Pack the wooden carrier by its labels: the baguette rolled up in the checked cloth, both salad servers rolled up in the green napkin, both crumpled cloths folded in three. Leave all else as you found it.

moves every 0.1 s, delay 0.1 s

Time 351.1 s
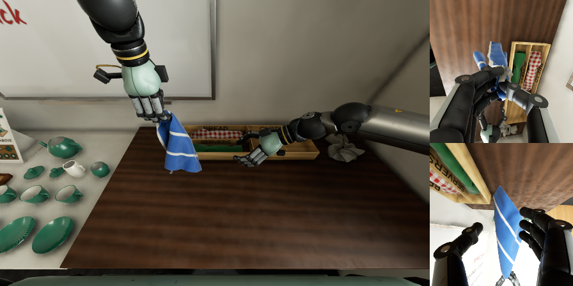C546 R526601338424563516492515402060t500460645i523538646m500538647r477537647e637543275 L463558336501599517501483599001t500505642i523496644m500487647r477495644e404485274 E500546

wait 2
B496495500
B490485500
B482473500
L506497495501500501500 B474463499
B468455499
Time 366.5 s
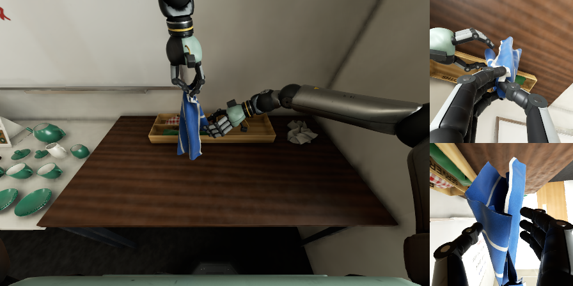C546 R497594367412547503496500400060t500460645i523538646m500538647r477539647e610546305 L482553362500600509403502475000t500505642i523498643m500486648r477495645e441485289 E500546

R495501498t500502500i500498500m500498500r500497500
Rt500505500i500497500m500497500
R499500499t500499500i500499500m500499500
Rt500501500i500499500m500498500r500498500e496497502
Rt500502500m500499500r500499500
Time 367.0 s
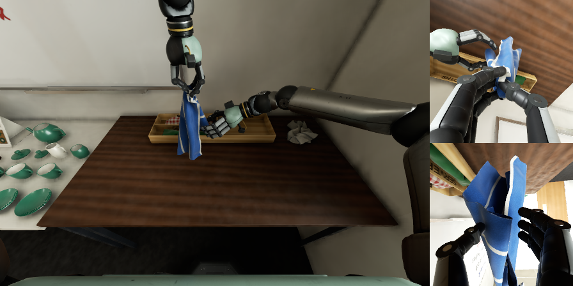C546 R495594367412547504496500400053t500464645i523535646m500535647r477536647e610546305 L482553362500600509403502475000t500505642i523498643m500486648r477495645e441485289 E500546

Rt500506499i500497500m500497500r500497500
Rt500501500i500500501m500499500r500499500
Rt500504500i500497500m500497500r500497500
Rt500501501i500499500m500498500r500499500
Rt500501500m500499500
Rt500507499i500496499m500496499r500496499
Rt500501500i500499500m500498500r500498500
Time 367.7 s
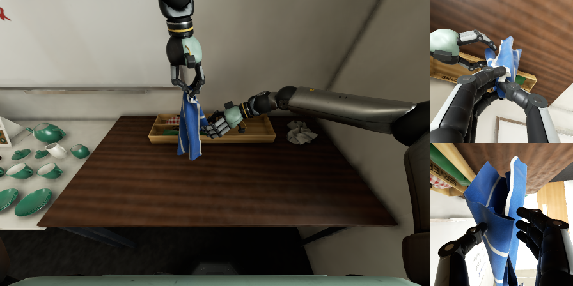C546 R495595367412547503496500400046t500468645i523533647m500532647r477533647e609545305 L482553362500600509403502475000t500505642i523498643m500486648r477495645e441485289 E500546

Rt500502500i500495500m500496500r500495500
Rt500503500i500498500m500498500r500498500
Rt500509498i500495499m500495499r500495499
Rt500502500i500498500m500498500r500498500
Rt500501500i500496500m500497500r500496500
